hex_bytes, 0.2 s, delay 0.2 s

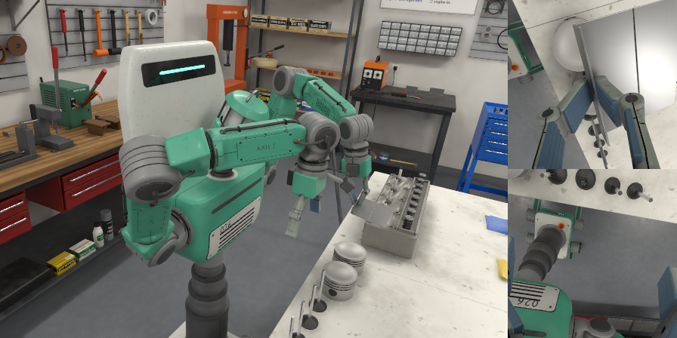R 144 452 753, 0 100 0, -50 0 -86, 116. L 340 513 1000, 18 98 -11, 85 -20 -49, 3. Base. Camera 745, 3 40 92, 100 -7 0

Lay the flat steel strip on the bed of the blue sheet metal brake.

8018058008008008000007FC800800800800800FFF7A5A2B959
